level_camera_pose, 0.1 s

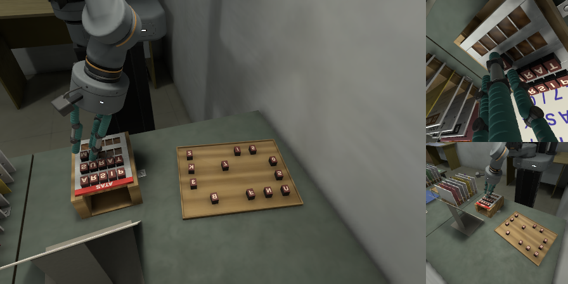R -265 450 408, -36 92 -13, 87 39 30, 31. Camera 562, 4 71 70, 100 -5 0
R434613352464592487587539530031

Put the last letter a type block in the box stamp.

R437609352464592487587539530031
